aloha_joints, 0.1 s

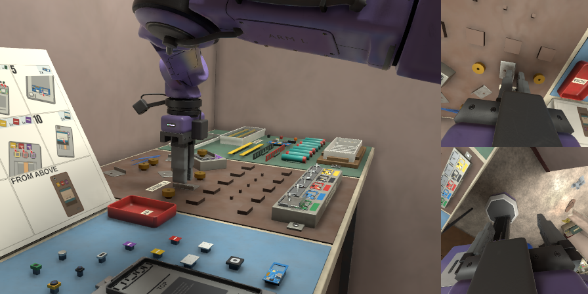R joints 151 68 69 122 1 -139 109, 338 -257 308, 0 0 -100, 0 -100 0, 94. L joints 102 37 63 73 -48 -89 -87, 608 253 29, 0 0 -100, -59 81 0, 13. Torso joints 687. Base. Camera -70 591 252, 83 -52 -21, -52 -85 3
[1.784, 0.643, 1.101, 1.268, -0.843, -1.548, -1.510, 0.14, 2.632, 1.180, 1.206, 2.126, 0.026, -2.426, 1.911, 1.00, 0.687, 0.000, 0.000, 0.000]

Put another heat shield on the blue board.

[1.777, 0.641, 1.099, 1.268, -0.850, -1.537, -1.513, 0.14, 2.632, 1.180, 1.206, 2.125, 0.026, -2.426, 1.911, 1.00, 0.687, 0.000, 0.000, 0.000]
